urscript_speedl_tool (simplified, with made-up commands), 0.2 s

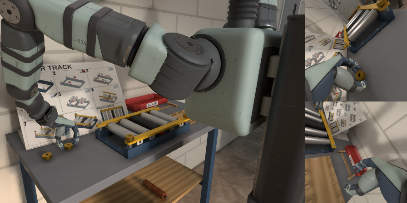R 204 182 1019, 0 100 -1, -93 0 36, 44, tips 12 11 104, 20 68 105, 5 68 105, -8 34 55. L -280 354 637, 1 100 0, -50 0 -87, 34, tips 12 -16 104, 20 -63 105, 5 -63 105, -8 -34 55. Base. Camera 375, 1 29 96, 100 -2 0

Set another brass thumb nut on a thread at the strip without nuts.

right: speedl(in_tool([0.000, 0.000, 0.000, 0.00, 0.00, 0.00]), a=5)
right: rq_move(114)
right: set_thumb([0.000, 0.000, 0.000])
right: set_index([0.000, 0.000, 0.000])
right: set_middle([0.000, 0.000, 0.000])
right: set_ring([0.000, 0.000, 0.000])
left: speedl(in_tool([-0.001, 0.001, 0.015, 0.00, 0.00, 0.00]), a=5)
left: rq_move(200)
left: set_thumb([0.000, -0.016, 0.000])
left: set_index([0.000, 0.016, 0.000])
left: set_middle([0.000, 0.013, -0.002])
left: set_ring([0.000, 0.000, 0.000])
set_base([0.000, 0.000, 0.00])
